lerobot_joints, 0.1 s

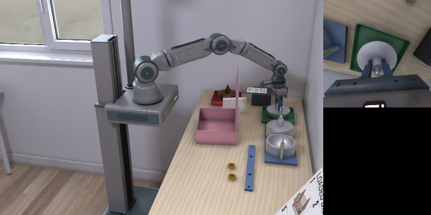R joints -25 70 -6 52 7 53 -3, 711 277 69, 9 4 -100, -39 92 0, 28. Torso joints 597. Base. Camera 634 -1628 958, -27 86 -43, 96 27 -5
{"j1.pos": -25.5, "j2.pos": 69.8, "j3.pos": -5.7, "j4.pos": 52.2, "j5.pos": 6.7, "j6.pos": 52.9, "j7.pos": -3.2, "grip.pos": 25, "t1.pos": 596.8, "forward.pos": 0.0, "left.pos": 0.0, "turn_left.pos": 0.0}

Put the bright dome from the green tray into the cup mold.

{"j1.pos": -25.6, "j2.pos": 66.8, "j3.pos": -5.9, "j4.pos": 53.7, "j5.pos": 6.5, "j6.pos": 54.3, "j7.pos": -3.1, "grip.pos": 16, "t1.pos": 596.9, "forward.pos": 0.0, "left.pos": 0.0, "turn_left.pos": 0.0}
